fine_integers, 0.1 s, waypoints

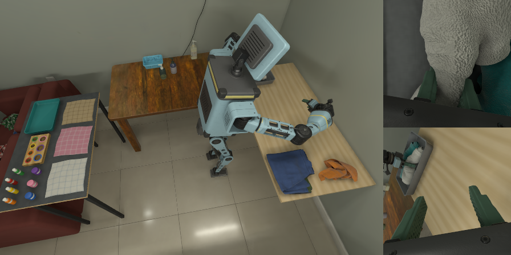R 586 -68 1046, 1 81 -59, 65 -45 -61, 61. L 419 504 828, 0 1 -100, 0 100 1, 22. Base. Camera -349 -890 2207, 5 55 -83, 99 -15 -4
58623,-6777,104623,-20945,-7691,-4052,6115,41930,50403,82848,-54,31414,82,2210,0,0,0

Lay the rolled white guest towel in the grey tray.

58623,-6767,104621,-20945,-7692,-4050,6027,41920,50387,82609,-115,31396,115,1939,-2,-9,2
